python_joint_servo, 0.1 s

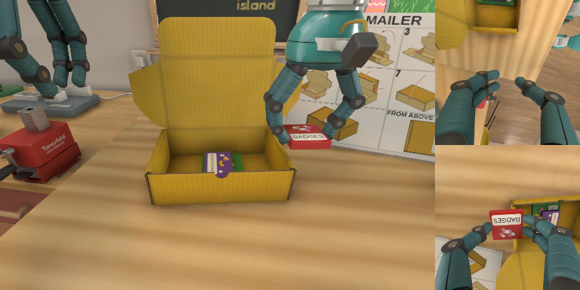R joints 76 46 -55 101 76 -99 -25, 470 -127 122, 0 -1 -100, -1 100 -1, 50, tips 0 -35 145, 12 33 147, -12 33 147. L joints 117 67 -102 108 -74 71 -118, 458 195 198, 0 0 -100, -100 -4 0, 26, tips 0 22 145, 12 -21 146, -12 -21 146. Torso joints 459. Base. Head 0 32. Camera 196 0 267, 85 0 -53, 0 -100 0
right.servo_j([1.322, 0.809, -0.956, 1.769, 1.319, -1.719, -0.430])
right.gripper.move(0.050)
right.move_thumb(0.000, -0.035, 0.145)
right.move_index(0.012, 0.033, 0.147)
right.move_middle(-0.012, 0.033, 0.147)
left.servo_j([2.033, 1.174, -1.781, 1.891, -1.297, 1.242, -2.065])
left.gripper.move(0.026)
left.move_thumb(0.000, 0.022, 0.145)
left.move_index(0.012, -0.021, 0.146)
left.move_middle(-0.012, -0.021, 0.146)
torso.move(0.459)
base.move(0.000, 0.000, 0.000)
head.move(0.001, 0.559)

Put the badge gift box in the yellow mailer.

right.servo_j([1.393, 0.667, -0.994, 1.605, 1.283, -1.710, -0.466])
right.gripper.move(0.036)
right.move_thumb(0.000, -0.025, 0.143)
right.move_index(0.012, 0.024, 0.146)
right.move_middle(-0.012, 0.025, 0.145)
left.servo_j([2.033, 1.175, -1.781, 1.891, -1.297, 1.241, -2.066])
left.move_index(0.012, -0.022, 0.146)
left.move_middle(-0.012, -0.020, 0.146)
